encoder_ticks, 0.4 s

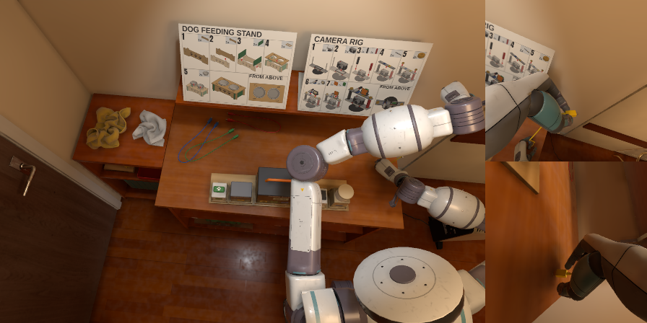R joints 98 73 -77 133 25 -66 21, 676 -324 802, 40 -51 -76, 79 61 1, 22, tips 22 29 153, 22 88 155, 9 54 93. L joints 140 -2 -59 83 65 -87 117, 693 -367 1315, 2 -76 -65, -95 -21 22, 0, tips 22 -44 153, 24 -72 155, 9 -56 79. Torso joints 290. Base. Camera 195 414 2181, 38 -4 -93, -8 -100 1
3165,2878,1177,3564,2330,1299,2292,22,22,29,153,22,88,155,9,54,93,3644,2028,1374,2995,2790,1059,3381,0,22,-44,153,24,-72,155,9,-56,79,290,0,0,2048

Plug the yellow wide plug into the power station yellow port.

3165,2878,1177,3564,2330,1299,2292,22,21,29,153,22,87,155,9,54,92,3644,2028,1374,2995,2790,1059,3381,0,26,-68,144,28,-48,146,9,-55,79,290,0,0,2048
